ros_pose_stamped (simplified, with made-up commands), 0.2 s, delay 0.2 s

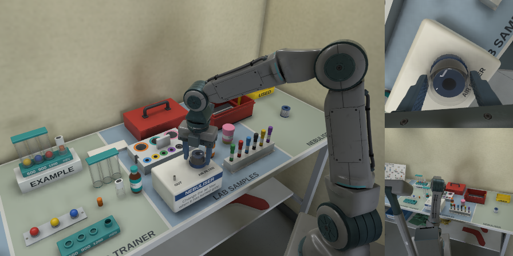R 502 -38 120, 0 0 -100, -98 -18 0, 61. Camera 163 589 736, 41 -71 -57, -86 -50 1
pose: {position: {x: 0.5025, y: -0.0379, z: 0.1203}, orientation: {x: -0.767, y: 0.642, z: -0.001, w: 0.001}}
gripper: {position: 0.0612}

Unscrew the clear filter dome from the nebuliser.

pose: {position: {x: 0.5068, y: -0.0395, z: 0.1203}, orientation: {x: -0.414, y: 0.910, z: -0.002, w: 0.000}}
